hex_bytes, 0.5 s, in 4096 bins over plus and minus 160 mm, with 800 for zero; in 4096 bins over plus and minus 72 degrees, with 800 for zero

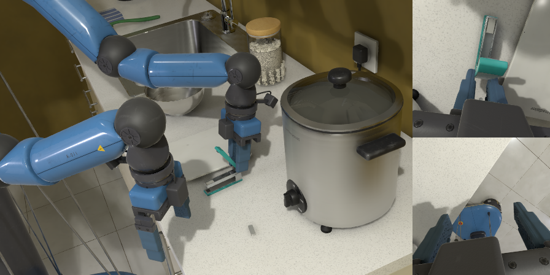R -156 596 624, 0 100 0, -39 0 -92, 94. L -31 681 907, -16 98 -8, -46 0 89, 20. Camera 726, -9 55 83, 99 15 0

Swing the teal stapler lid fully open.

8008018008008008000008007FF8007FF807800A09
